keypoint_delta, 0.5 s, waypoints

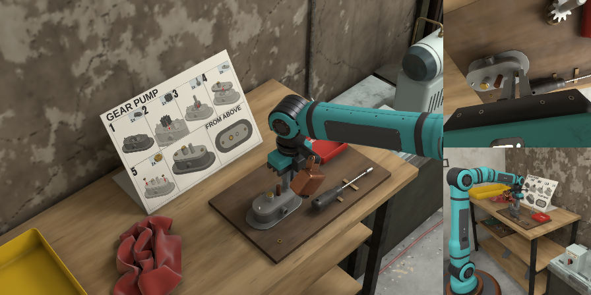R 103 1106 1028, 0 100 0, 80 0 61, 9. Camera 1190, -5 69 73, 100 7 0

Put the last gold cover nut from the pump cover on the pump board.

R508486508507499506493499495
